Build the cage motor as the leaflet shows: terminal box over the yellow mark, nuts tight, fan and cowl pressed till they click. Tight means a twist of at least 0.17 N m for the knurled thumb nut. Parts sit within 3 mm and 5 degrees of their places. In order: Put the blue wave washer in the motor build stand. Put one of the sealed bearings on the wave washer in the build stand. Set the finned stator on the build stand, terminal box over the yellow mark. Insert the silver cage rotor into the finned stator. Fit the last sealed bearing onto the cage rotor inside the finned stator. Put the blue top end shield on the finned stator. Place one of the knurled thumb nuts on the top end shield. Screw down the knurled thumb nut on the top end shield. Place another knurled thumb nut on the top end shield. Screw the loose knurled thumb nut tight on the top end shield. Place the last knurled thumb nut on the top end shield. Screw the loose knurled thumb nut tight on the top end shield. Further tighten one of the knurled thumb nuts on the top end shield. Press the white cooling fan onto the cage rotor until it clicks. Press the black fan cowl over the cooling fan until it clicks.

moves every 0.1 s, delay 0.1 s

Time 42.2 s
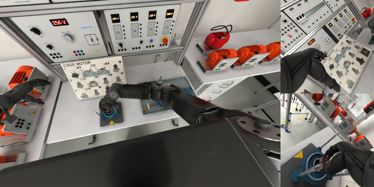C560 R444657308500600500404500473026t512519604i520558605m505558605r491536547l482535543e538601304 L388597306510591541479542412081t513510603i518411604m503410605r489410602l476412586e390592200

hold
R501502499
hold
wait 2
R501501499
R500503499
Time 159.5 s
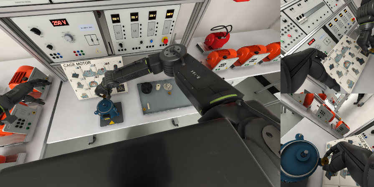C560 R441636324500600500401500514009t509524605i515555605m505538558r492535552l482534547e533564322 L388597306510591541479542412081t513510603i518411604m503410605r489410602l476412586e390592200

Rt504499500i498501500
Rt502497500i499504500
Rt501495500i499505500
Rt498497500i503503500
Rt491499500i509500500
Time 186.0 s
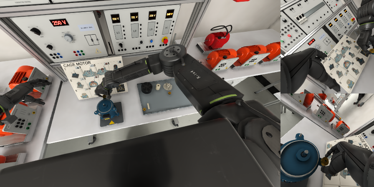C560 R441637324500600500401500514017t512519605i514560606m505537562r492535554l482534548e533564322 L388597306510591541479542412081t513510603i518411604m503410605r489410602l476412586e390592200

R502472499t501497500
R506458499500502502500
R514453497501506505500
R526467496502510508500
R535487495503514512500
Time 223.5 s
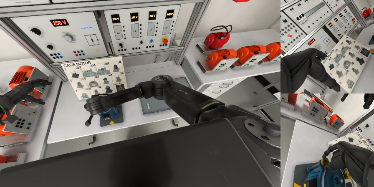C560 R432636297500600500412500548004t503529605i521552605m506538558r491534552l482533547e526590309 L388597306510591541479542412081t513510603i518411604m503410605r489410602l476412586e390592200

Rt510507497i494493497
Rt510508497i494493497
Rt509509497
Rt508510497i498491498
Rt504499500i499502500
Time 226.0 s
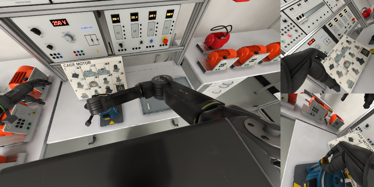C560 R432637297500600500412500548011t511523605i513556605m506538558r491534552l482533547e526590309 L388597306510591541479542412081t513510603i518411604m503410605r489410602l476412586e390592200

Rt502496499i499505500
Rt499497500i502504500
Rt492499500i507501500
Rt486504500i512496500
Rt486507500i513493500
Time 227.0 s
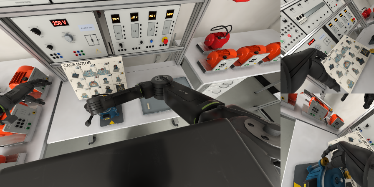C560 R432637297500600500412500548002t500529605i524550605m506538558r491534552l482533547e526590309 L388597306510591541479542412081t513510603i518411604m503410605r489410602l476412586e390592200

hold
Rt510506499i495494498
Rt510507498i494494497
Rt511507497i494494497
Rt511508497i494493497
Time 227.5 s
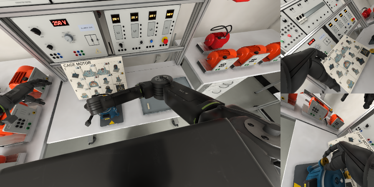C560 R432637297500600500412500548007t504526605i519553605m506538558r491534552l482533547e526590309 L388597306510591541479542412081t513510603i518411604m503410605r489410602l476412586e390592200

Rt510510497i495492497
Rt509511497
hold
Rt503499499i499503500
Rt502496499i499505500
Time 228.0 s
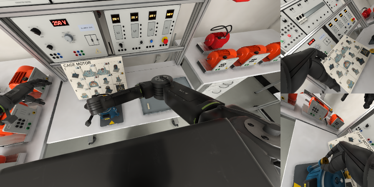C560 R432637297500600500412500548011t512523605i513556605m506538558r491534552l482533547e526590309 L388597306510591541479542412081t513510603i518411604m503410605r489410602l476412586e390592200

Rt500496500
Rt495498500i505503500
Rt488502500i511498500
Rt485506500i514494500
Rt489508500i510493500
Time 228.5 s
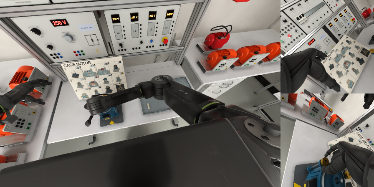C560 R432637297500600500412500548013t502522605i522558605m506538558r491534552l482533547e526590309 L388597306510591541479542412081t513510603i518411604m503410605r489410602l476412586e390592200

Rt497509500i503492500
Rt505511499i496490498
Rt509511499i494489497
Rt509506500i495493498
Rt509506500
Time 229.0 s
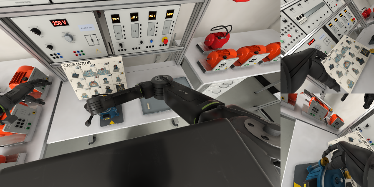C560 R432637297500600500412500548002t500530605i524550605m506538558r491534552l482533547e526590309 L388597306510591541479542412081t513510603i518411604m503410605r489410602l476412586e390592200

Rt509506499i495494497
Rt510506499i495494497
Rt511507498i494494497
Rt511508497i494493497
Rt511509497i494492497
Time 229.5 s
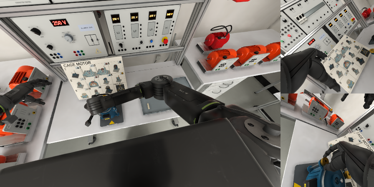C560 R432637297500600500412500548008t505525605i518554605m506538558r491534552l482533547e526590309 L388597306510591541479542412081t513510603i518411604m503410605r489410602l476412586e390592200

Rt510510497
Rt509511497
Rt504500500i499501500
Rt503497499i499504500
Rt502496500i499505500
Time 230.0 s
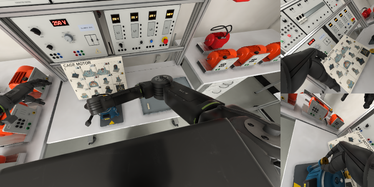C560 R432637297500600500412500548012t511522605i512557605m506538558r491534552l482533547e526590309 L388597306510591541479542412081t513510603i518411604m503410605r489410602l476412586e390592200

Rt498497500i502503500
Rt491500500i509500500
Rt486504500i513496500
Rt487507499i513493500
Rt493508500i506493500
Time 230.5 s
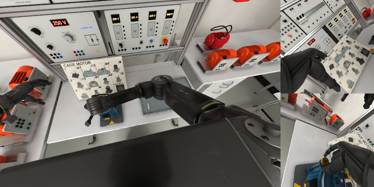C560 R432637297500600500412500548012t500523605i525556605m506538558r491534552l482533547e526590309 L388597306510591541479542412081t513510603i518411604m503410605r489410602l476412586e390592200

Rt502510500i499491499
Rt508511500i494489498
Rt510508500
hold
Rt509506499i495494497
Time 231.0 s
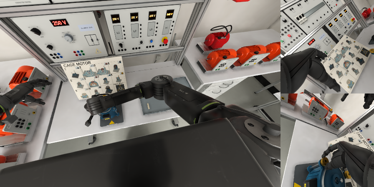C560 R432636297500600500412500548003t501529605i524550605m506538558r491534552l482533547e526590309 L388597306510591541479542412081t513510603i518411604m503410605r489410602l476412586e390592200

Rt509506499
Rt510507498i494494497
Rt511508498i494494497
Rt511509497i494493497
Rt511510497i495492497
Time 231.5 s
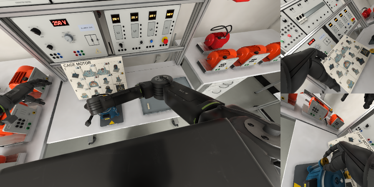C560 R432637297500600500412500548009t507525605i517554605m506538558r491534552l482533547e526590309 L388597306510591541479542412081t513510603i518411604m503410605r489410602l476412586e390592200

hold
Rt504500499i497501500
Rt502498499i498503500
Rt502496499i499505500
Rt500497500i501504500
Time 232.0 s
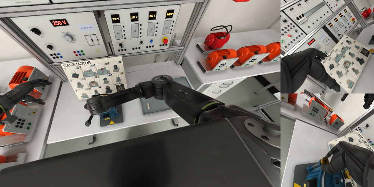C560 R432637297500600500412500548014t513522604i512558605m506538558r491534552l482533547e526590309 L388597306510591541479542412081t513510603i518411604m503410605r489410602l476412586e390592200

Rt493499500i506502500
Rt487503500i511497500
Rt485507500i513494500
Rt490508500i509492500
Rt499509500i502492499
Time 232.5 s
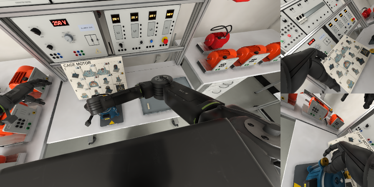C560 R432637297500600500412500548009t497525605i526555605m506538558r491534552l482533547e526590309 L388597306510591541479542412081t513510603i518411604m503410605r489410602l476412586e390592200

Rt506511500i496490498
Rt509511499i494489497
Rt509506500i495493498
R501500499t510506500i496494498
Rt510505499i495494497
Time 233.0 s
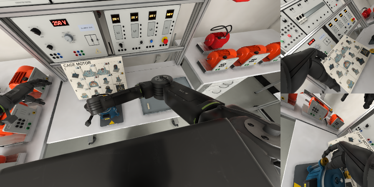C560 R432637297500600500412500548003t500529605i523550605m506538558r491534552l482533547e526590309 L388597306510591541479542412081t513510603i518411604m503410605r489410602l476412586e390592200

Rt510506498i495494497
Rt511507498i494494497
Rt511508497i494493497
Rt511509497i495492497
Rt510510497
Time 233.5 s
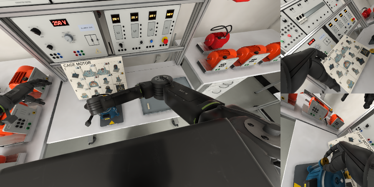C560 R432637297500600500412500548009t507524605i515555605m506538558r491534552l482533547e526590309 L388597306510591541479542412081t513510603i518411604m503410605r489410602l476412586e390592200

Rt509511497i499491498
Rt504499500i498502500
Rt503496500i498505500
hold
Rt496498500i503503500
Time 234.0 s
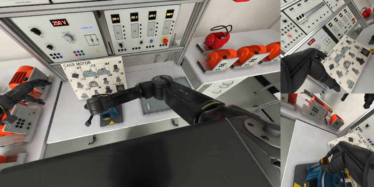C560 R432637297500600500412500548015t513521605i512559605m506538558r491534552l482533547e526590309 L388597306510591541479542412081t513510603i518411604m503410605r489410602l476412586e390592200

Rt490501500i510499500
Rt485505500i514495500
Rt487507499i512493500
Rt495509499i505492499
Rt504510500i498491499
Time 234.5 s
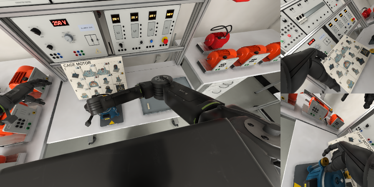C560 R432637297500600500412500548007t497526604i527553605m506538558r491534552l482533547e526590309 L388597306510591541479542412081t513510603i518411604m503410605r489410602l476412586e390592200

Rt509511500i494489498
Rt510507500
Ri495494498
Rt509506499
Rt510506499i495494497
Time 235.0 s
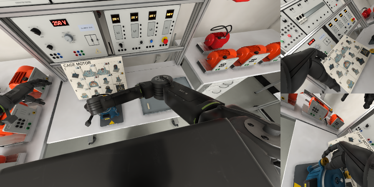C560 R432637297500600500412500548003t501528605i523551605m506538558r491534552l482533547e526590309 L388597306510591541479542412081t513510603i518411604m503410605r489410602l476412586e390592200

Rt510507498i494494497
Rt511508498i494494497
Rt511509497i494493497
Rt510510497i495492497
Rt509511497
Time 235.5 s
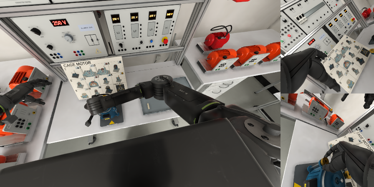C560 R432637297500600500412500548009t509524605i515555605m506538558r491534552l482533547e526590309 L388597306510591541479542412081t513510603i518411604m503410605r489410602l476412586e390592200

Rt505500500i498501500
Rt503497499i499504500
Rt501496499i499505500
Rt498497500i501504500
Rt491499500i507501500
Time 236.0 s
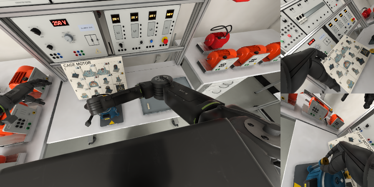C560 R432637297500600500412500548016t513520604i512560605m506538558r491534552l482533547e526590309 L388597306510591541479542412081t513510603i518411604m503410605r489410602l476412586e390592200

Rt486503500i512496500
Rt486507500i514493500
Rt492508500i508492500
Rt501510500i501491499
Rt508511500i495490498
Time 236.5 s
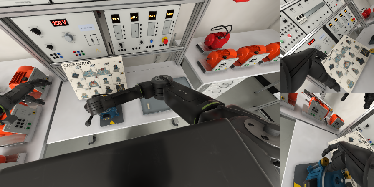C560 R432637297500600500412500548005t498527605i527552605m506538558r491534552l482533547e526590309 L388597306510591541479542412081t513510603i518411604m503410605r489410602l476412586e390592200

Rt509511499i494490497
Rt509506500i495494498
hold
Rt510506499i495494497
Rt511506498i495494497
